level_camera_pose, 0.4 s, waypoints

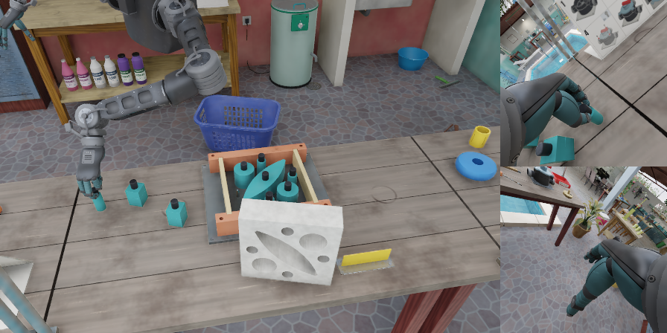R -1016 658 1582, 0 100 0, -72 0 -70, 96, tips 15 -12 123, 21 106 124, 4 106 125, -13 107 122. L -483 796 804, 0 100 -1, 3 1 100, 14, tips 15 -33 124, 24 -62 125, 6 -62 125, -10 -40 60. Base. Camera 1721, -1 66 75, 100 2 0
R246664645500600500428500430096t500500500i500500500m500500500r500500500 L379699451500600499503501600014t500500500i500500500m500500500r500500500 B500500500

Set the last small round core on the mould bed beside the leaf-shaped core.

L380696451500600499503501600000t501487496i499508498m500507498r500499497
